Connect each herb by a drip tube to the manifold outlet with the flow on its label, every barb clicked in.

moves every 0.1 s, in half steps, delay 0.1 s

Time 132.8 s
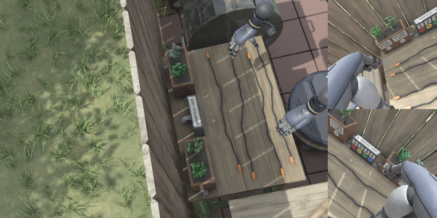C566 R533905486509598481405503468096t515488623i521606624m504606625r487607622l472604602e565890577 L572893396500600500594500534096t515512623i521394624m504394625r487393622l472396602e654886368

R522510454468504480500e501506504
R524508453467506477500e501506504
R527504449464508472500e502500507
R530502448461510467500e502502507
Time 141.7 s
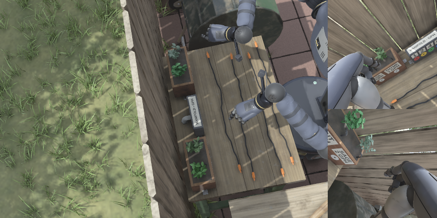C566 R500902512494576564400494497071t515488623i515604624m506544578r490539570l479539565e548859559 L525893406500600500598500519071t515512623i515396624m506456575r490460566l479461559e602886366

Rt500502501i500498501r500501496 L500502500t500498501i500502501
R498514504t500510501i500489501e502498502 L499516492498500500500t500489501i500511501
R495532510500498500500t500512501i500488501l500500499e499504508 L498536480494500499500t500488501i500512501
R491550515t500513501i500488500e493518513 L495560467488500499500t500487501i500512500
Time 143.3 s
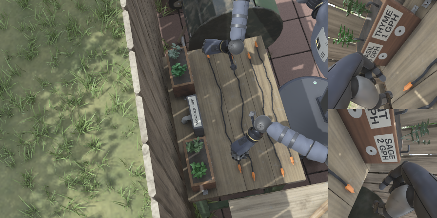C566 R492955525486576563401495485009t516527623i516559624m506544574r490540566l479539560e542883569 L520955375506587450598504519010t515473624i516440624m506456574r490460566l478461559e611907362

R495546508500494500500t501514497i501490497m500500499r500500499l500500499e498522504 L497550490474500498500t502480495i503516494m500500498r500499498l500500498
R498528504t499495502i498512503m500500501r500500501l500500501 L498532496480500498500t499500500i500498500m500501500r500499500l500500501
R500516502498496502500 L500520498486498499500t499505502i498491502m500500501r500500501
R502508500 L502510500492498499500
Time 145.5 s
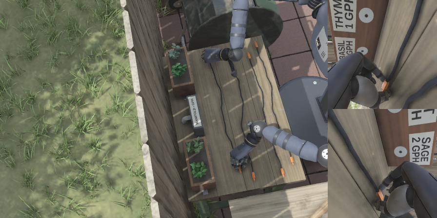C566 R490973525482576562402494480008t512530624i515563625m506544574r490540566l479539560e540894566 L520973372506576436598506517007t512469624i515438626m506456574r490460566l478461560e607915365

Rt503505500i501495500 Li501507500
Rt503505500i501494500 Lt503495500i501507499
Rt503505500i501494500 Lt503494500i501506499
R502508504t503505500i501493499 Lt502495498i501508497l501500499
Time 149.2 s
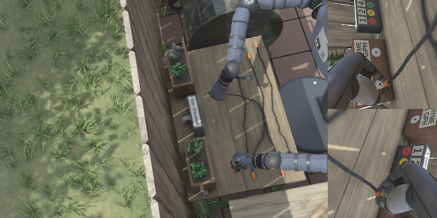C566 R497959461462585536477529407000t513537624i517556626m506545563r490543556l478542551e539887540 L514959366447576463559501419000t513464624i517444626m506455563r489457556l478458551e627900356

R502500454483470517500t505515495i502486495m500500499r499501499 L488498495500532500500
R499500464483472515500i502485494r499501500e499510512 L488500495500532500500
R496502474481472514500t504514495i501486494e497514516 L488500495498530498500
R496502482481474514500 L490500497498528498500
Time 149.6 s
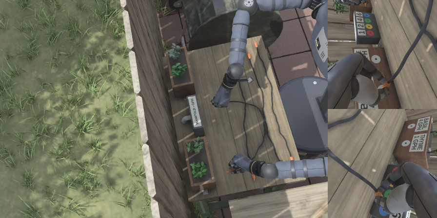C566 R496959448444582512499514401000t514536624i516557626m506545562r490543556l478542551e539891541 L511959365439576478535501406000t513465624i516444626m506455562r489457556l478458551e622904358

R495502490483478513500 L490498497500524500500
R494504498485482509500m500500501 L492502497500518500500
R496500500488486505500 L494500498500512500500
R498500500494492503500 L496500500500508500500
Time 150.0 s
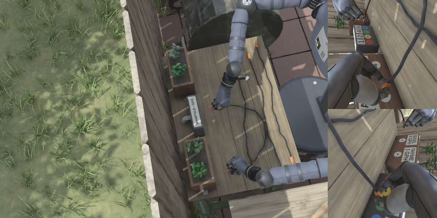C566 R495959446437577493514502401000t515536624i516557626m506545563r489543556l478542551e538895546 L508958365436576488519501402000t513465624i516444626m506455562r489457556l478458551e616906360

R500500500
hold
hold
R488510499500498496500 L488510497498498498500
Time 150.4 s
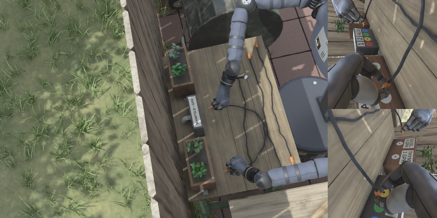C566 R495959445436577490516501401000t515536624i516557626m506545563r489543556l478542551e538895547 L508958365436576490516501401000t513465624i516444626m506455562r489457556l478458551e615906360

R474518498t501514495 L476518496499498494500
R468518495500498496500 L470520497501498494500
R470516495501498494500 L470516495501498494500
R474506496498498496500 L474508496
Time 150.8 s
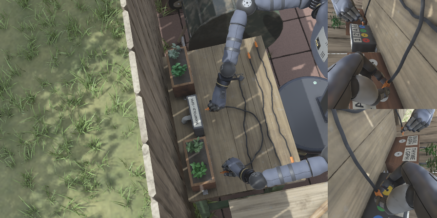C566 R488963444440579489518500402000t514536624i516557626m506545563r489543556l478542551e538895542 L502963364440579489518500402000t513465624i516444626m506455562r489457556l478458551e607908363

R478502496498498496500 L478502496500498496500
R482500497 L482500498
R486500499 L484500499
R488500499 L488498497
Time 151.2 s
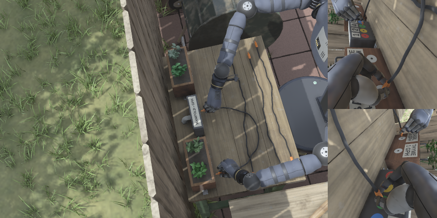C566 R484963444441580488519499402000t514536624i516557626m506545563r489543556l478542551e538898540 L498963363441580489519500402000t513465624i516444626m506455562r489457556l478458551e601909367

R488500499 L490498497
R488500501 L490500499
R486500501 L488500499
R482502500t501517494i503483494 L486500499
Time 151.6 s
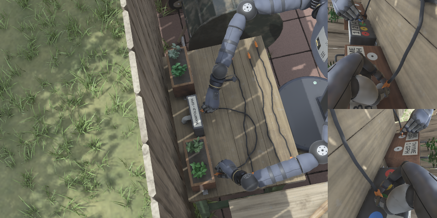C566 R482963443441580488519499402000t515536624i516557626m506545563r489543556l478542551e539900539 L496963363441580489519500402000t513464624i516444626m506455562r489457556l478458551e598910369

R482504502t501520493i504480493 L486502497
R482502502t501522491i504478490 L486502497t504483494i503516494
R482502500t500525490i501475488 L486500497t504480492i503518492
R486506501t501527488i497472485 L486502495t504477491i504521491
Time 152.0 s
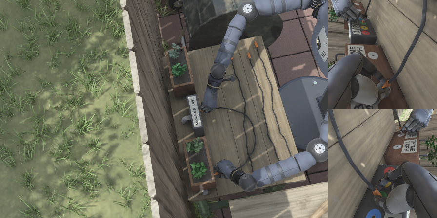C566 R481963444441580488519499402000t516537624i522556626m506545563r489543556l478542551e539901539 L495963363441580489518500402000t514464624i517444626m506455562r489457556l478458551e596910370

R484504503t502527488i502471485 L489506493t503475489i504524489
R484506503e500494498 L488508495t503473488i505527487
R484506501t504527488e500494496 L490508497i506528486
R488502499e500494498 L494506499t504473488
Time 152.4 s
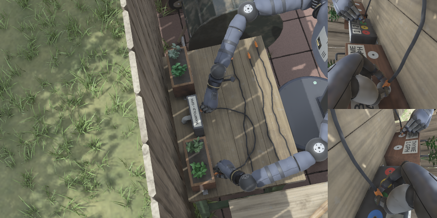C566 R481964443442580488519499402000t514537624i517556626m506545563r489543556l478542551e539901538 L495963363441580489518500402000t514463624i517444626m506455562r489457556l478458551e596910370

R492500499e500496502 L496502500
R494500499 L496502500
hold
R492500501
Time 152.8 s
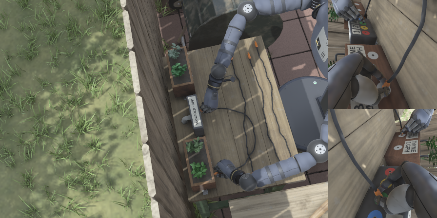C566 R481963443441580488519500402000t514537624i517556626m506545563r489543556l478542551e539900539 L495963363441580489519500402000t513463624i516444626m506455562r489457556l478458551e597910369

hold
Rt503521491i503478490 Lt503479492i504521491
R496500502t501507498i501492498 L498502500t501493498i501508498e502492498
R500502502t500499500i499501500 L500502500t500501500i500499500
Rt500498500i498502500 L500502500t500502500i500498500
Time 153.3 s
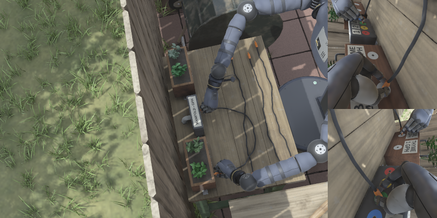C566 R481963444441580488519499402000t514536624i518557626m506545563r489543556l478542551e539900539 L495963363441580489519500402000t513464624i516443626m506455562r489457556l478458551e597909369

R500502502500500502500t500497500i499503499 L500502500500500502500t500503500i500497500
R504502502499502510500t500496500i499503499e500490506 L506504500497500508500t500504500i500496500
R514504503499502516500t501496500i499505499m500498503r500498503l501498504 L516504501497500516500t501504500i499496499m500501505r500502504l500502503
R522504502497500518500t501498500m500499503r500499503l500499503 L522504504496502522500t501502500m500501504l500501503
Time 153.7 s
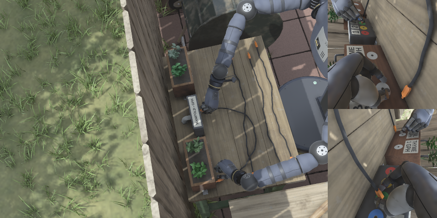C566 R482964444437577489518500402006t513532624i516561626m506545563r489543556l478542551e539898540 L496964363438577488519499402006t513468624i516439626m506455563r489457556l478458551e599909368

R526506500496500520500i499502500m500499507r500498506l501498506e499546532 L522506504496502522500t501500500m500501508r500502507l501502505
R524508502496502524500t501500500m500500505r500499503l500499503e504582543 L520506504496502524500m500500505r500500504l501501502
R518506505496502526500i500499500m500500503r500500502l500500503 L520506504496502526500m500499504r500500502l500500502
R516502505496502526500m500500502r500500502l500500502 L520506504496502524500m500500502r500500502l501501503e547526490
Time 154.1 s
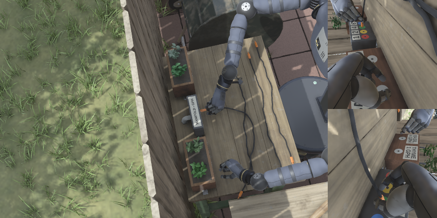C566 R487965444426566487517500401008t515531624i515564625m507543570r490541562l478539557e539906546 L500964364425565486518499402008t514469624i515437625m507456571r490459562l478460555e611913363

R512500501497502518500m500500502 L514504501499502514500m500500502
Rm500500502r500500502 L506502501499502506500r500500502l501501503
Rm500500502r500500502l501500501 L500500500m500500502r500500502
Rm500500502l501500501
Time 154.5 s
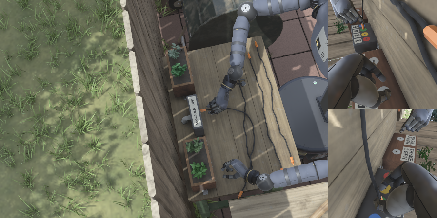C566 R488965444419558487516500401007t515531624i516563625m507543572r490541564l478539559e541916549 L502965364419557486516499401008t514469624i515437625m507456573r490459565l479461559e617916361

Rt500503500i500496500m500500502r500499502 Lr500501501
R502500500t500504500i500495500
Rt500504500i500495500
Rt500504500i500495500
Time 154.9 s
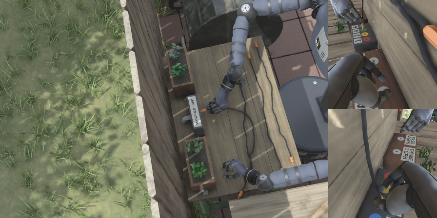C566 R488965444419558487516500401003t515534624i516560626m507543574r490540566l479539559e541916549 L502965364419557486516499401008t514469624i515437625m507456574r490460566l479461559e617916361

R500500500t500504500i501495500
Rt500504500i501495500
Rt500504500i501494500
Rt500505500i501494499
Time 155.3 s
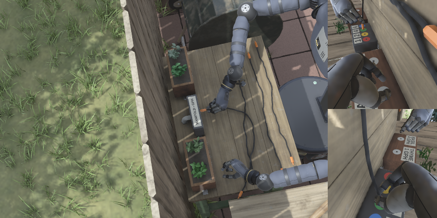C566 R489965444419558487516500401000t515536625i516555626m507543574r490540566l479539559e541916549 L502965364419557486516499401008t514469624i515437625m507456574r490460566l479461559e617916361

Rt500507499i501493498
Rt500507499i500498499
Rt500511497i501489497r500500499
Rt501517493i503481493m500500497r500500497l500500498
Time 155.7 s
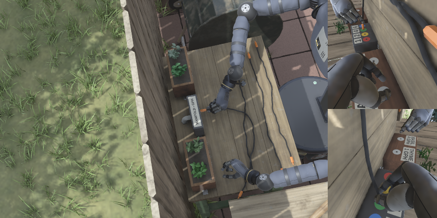C566 R489965444419558487516500401000t515538625i516556627m507543574r490540566l479539559e541916549 L502965364419557486516499401008t514469624i515437625m507456574r490460566l479461559e617916361

Rt502523491i505475490l501500497
Rm500500497r500500497
Rm500500497r500500497l501501497
Rm500500497
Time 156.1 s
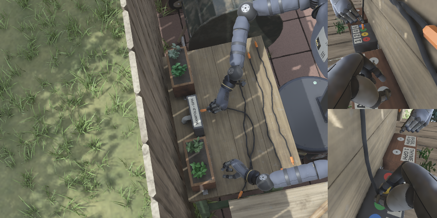C566 R489965444419558487516500401000t515538625i516554626m507543571r490540562l479539556e541916549 L502965364419557486516499401008t514469624i515437625m507456574r490460566l479461559e617916361

Ri505476490m500500497r500500497l500500498
R496500500502498502500m500500497r500501497l500500498
R492498499504496502500t502525490m500500497l500500498
R488498501506494504500t502525490m500500497r500501498l500501498
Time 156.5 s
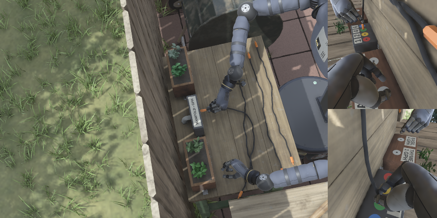C566 R489965444419557486518501402000t516537626i516553626m507543566r490541559l479540553e540915549 L502965364419557486516499401008t514469624i515437625m507456574r490460566l479461559e617916361

R482498502509492509500m500500497r500501498l500501498
R476498504511492511500m500501498
R469498505513492511500r500501499l500501499
R465500505513492511500m500501499r500501499
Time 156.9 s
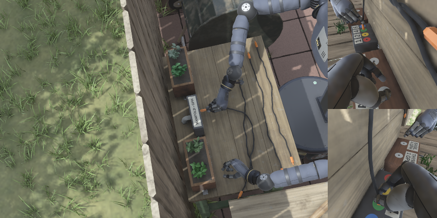C566 R488964444417554485524510404000t516537625i516553626m507544563r490542557l478541551e539910547 L503964364419557486516499401008t514469624i515437625m507456574r490460566l479461559e617916361

R463500505511494511500
R467500505507496509500r499501499
R465498507505498506500
R465498507504500504500
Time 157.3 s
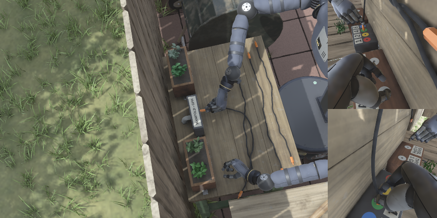C566 R486964444415550484528517406000t516539625i516552626m507545563r490543556l478542551e539907546 L503964364419557486516499401008t514469624i515437625m507456574r490460566l479461559e617916361

hold
hold
R490500503t501523491i504478490
R506500502t501515494i503486494m500500503r500499502l500499501
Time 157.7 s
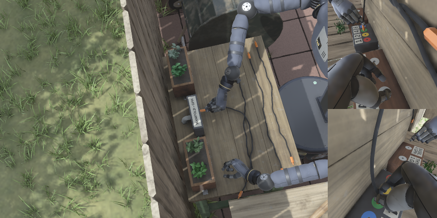C566 R486964444415550484529517406000t516539625i516552626m507545563r489543556l478542551e539907546 L503964364419557486516499401008t514469624i515437625m507456574r490460566l479461559e617916361

R502502500t499501498i500501499m500499506r501498506l501499503
R500502500t498491499i498511499m500499510l501497506
Rt498489500i497512499m500499508r500499504l501498507
Rt499489501i498511499m499500505r500500502
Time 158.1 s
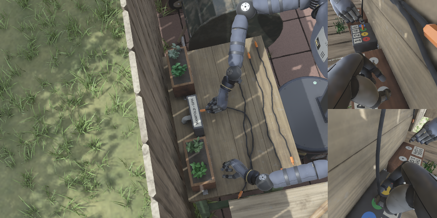C566 R487965445414549485527518405005t515532624i516561625m507543572r490541562l479539557e539908547 L502965364419557486516499401008t514469624i515437625m507456574r490460566l479461559e617916361

Rt500495500i499505500r500500502
Rt500499500i500501500m500500501r500500502 L500500500500498500500t501503500i500498500
Rt500501500r500500502 L509498493500492496500
Ri500499500r500500502 L518496481499486492500e521494492
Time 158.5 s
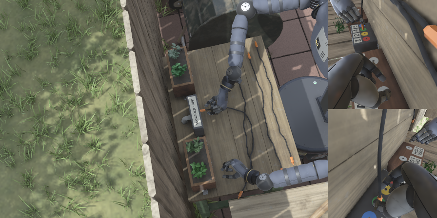C566 R487965445414549485527518406012t515528624i515566625m506544574r490541564l479539559e539908547 L502965364420558485518499402009t515470624i515436625m507456574r490460566l479461559e617916361

Rr500500502 L527494470499480488500t500501500
L533494467501474484500
L533492465501470484500
L531496466503468484500
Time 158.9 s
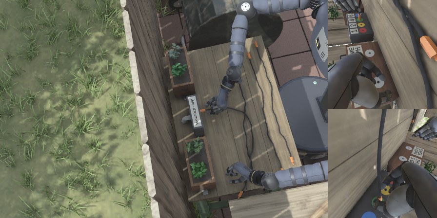C566 R487965445414549484527518406011t515528625i515566625m507543574r490541566l479539559e539908547 L510964355431567470537496407011t515472624i515435625m507456574r490460566l479461559e625911358

L529496468505468486500
L527496470505466488500
L522498474507466491500
L520498478509466493500
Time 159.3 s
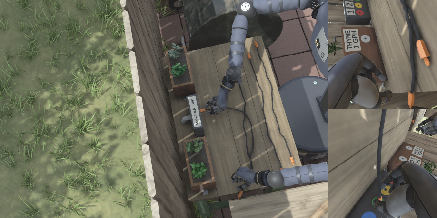C566 R487965445414549484527518406011t515528625i515566625m507543574r490541566l479539559e539908547 L515963349445573459556495417011t515472624i515435625m507456574r490460566l479461559e629907357

L518498479508466497500
L515498483506466501500
L511500487506466502500
L509500491508466505500
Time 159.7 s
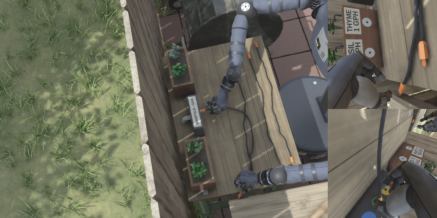C566 R487965445414549484527518406011t515528625i515566625m507543574r490541566l479539559e539908547 L520964344459576450577499437011t515472624i515435625m507456574r490460566l479461559e633903356

L504502494505468506500
L502502496503474506500
L502500500502480504500
L502500500502486504500
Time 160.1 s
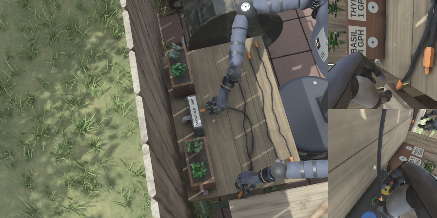C566 R487965445414549484527518406011t515528625i515566625m507543574r490541566l479539559e539908547 L521964343467576445588504453011t515472624i515435625m507456574r490460566l479461559e633904356

L500500500502492502500
L500500500
hold
hold
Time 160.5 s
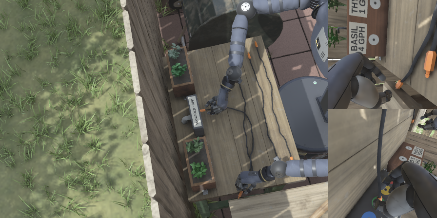C566 R487965445414549484527518406011t515528625i515566625m507543574r490541566l479539559e539908547 L521964343468577444590505456011t515472624i515435625m507456574r490460566l479461559e633904356

L498512496500504502500
L497528492500508502500
L497538494
L496540498500504500500e484508503
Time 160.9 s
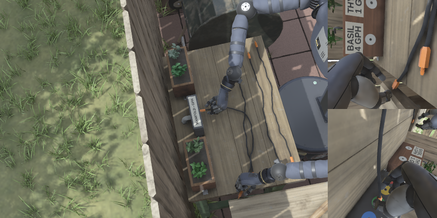C566 R487965445414549484527518406011t515528625i515566625m507543574r490541566l479539559e539908547 L520968342466576445588506453011t515472624i515435625m507456574r490460566l479461559e633905356

L500530500e490502501
L500516500
L502508502
hold
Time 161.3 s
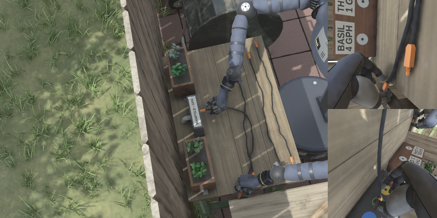C566 R487965445414549484527518406011t515528625i515566625m507543574r490541566l479539559e539908547 L520973342465576446588506452011t515472624i515435625m507456574r490460566l479461559e631906356

L500504500
hold
Lt500496500i500503500
Lt500495500
Li501504500
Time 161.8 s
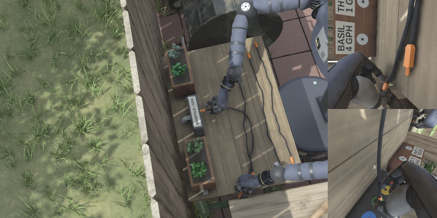C566 R487965445414549484527518406011t515528625i515566625m507543574r490541566l479539559e539908547 L520973342465576446588506452009t515470624i515436625m507456574r490460566l479461559e631906356

Lt500496500i501505500
Lt500496500
Lt500496500i501506500
Lt500496500i501507500
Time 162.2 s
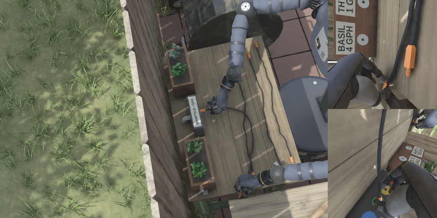C566 R487965445414549484527518406011t515528625i515566625m507543574r490541566l479539559e539908547 L520973342464576446587507452004t515466624i515438626m507456574r490460566l479461559e631906356

Lt500501500i501508499
Li501509499
Lt501494498i502509497
Lt501486496i501509497m500500497r500500497l500499498
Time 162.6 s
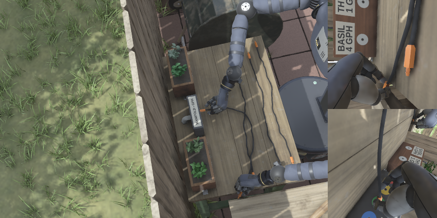C566 R487965445414549484527518406011t515528625i515566625m507543574r490541566l479539559e539908547 L520973342465576446588506452002t515467625i516443626m507456574r490460566l479461559e631906356

Lt502480494i502513495l501500497
Lt502482494m500500497r500500497l501500497
Li503514494m500500497r500500497l501499497
Lt503485495i503515494m500500497l501499498
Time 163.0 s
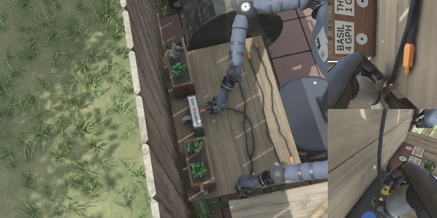C566 R487965445414549484527518406011t515528625i515566625m507543574r490541566l479539559e539908547 L520974341465576446588506452000t514463624i516442626m507456571r490460563l479461557e631906356

Lm500500497r500500497l500500498
Lm500500497r500499497l500500498
L500500502t503481493i503518493m500500497l500500498
L500490504498502498500t504473488i504526488m500500497r500499498l500499498
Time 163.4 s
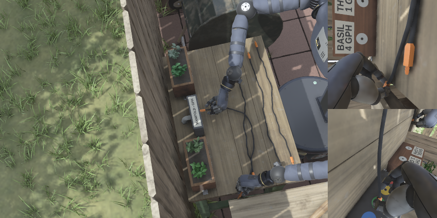C566 R487965445414549484527518406011t515528625i515566625m507543574r490541566l479539559e539908547 L520973341465576445588506452000t515463624i517443626m507456566r490459559l479460553e631906356

L499480506496508496500t504472487i504527487m500500497r500499498
L499470510497516494500t504475489i503525489m500499498l500499499
L499464512495522492500t503484494i502517493m500499498r500499498l500499499
L496464520493528491500t501492497i501510496r500499499l500499499
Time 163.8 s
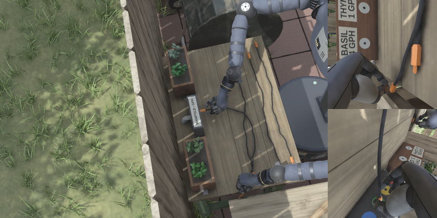C566 R487965445414549485527518406011t515528625i515566625m507543574r490541566l479539559e539908547 L520969343463576447583502445000t515457622i517448624m507455563r490459557l478459552e631903356

L494468528493532493500t502489496i502513494r500499499
L491472535495534494500t500501502i500501501m499501512r500502510l501502508
L489474539496534496500i500501501
L488480543496534498500t500499501
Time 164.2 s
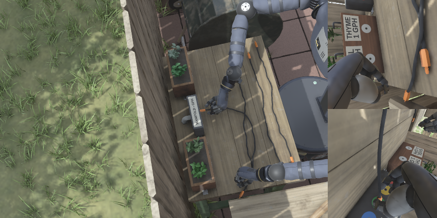C566 R487965445414549485527518406011t515528625i515566625m507543574r490541566l479539559e539908547 L518962350455576453568494427000t515459624i517447625m506457569r490460561l479460555e630901356

L486484543498534498500t501493498i501507498m500500502r500500502
L485488539500532500500t501495498i501506498m500500497r500500498l500500498
L490494521500520500500r500500497
Lt501496499m500500497r500500497l500500497
